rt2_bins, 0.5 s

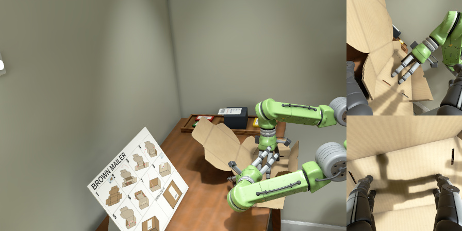R 550 -6 789, 0 0 -100, 16 99 0, 126, tips 19 -75 146, 18 75 147, -18 74 147, -18 -75 146. L 592 131 868, 1 -99 -12, -74 -9 66, 126, tips 19 101 127, 18 -102 129, -18 -101 129, -18 103 129. Base. Camera 373 1415 1638, 34 -86 -38, -94 -32 -12

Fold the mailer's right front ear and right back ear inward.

0 128 128 128 128 128 128 14 127 129 128 128 128 128 128 128 128 128 129 128 112 92 128 126 109 112 0 128 128 128 128 128 128 128 128 128 128 128 128 128 128 128
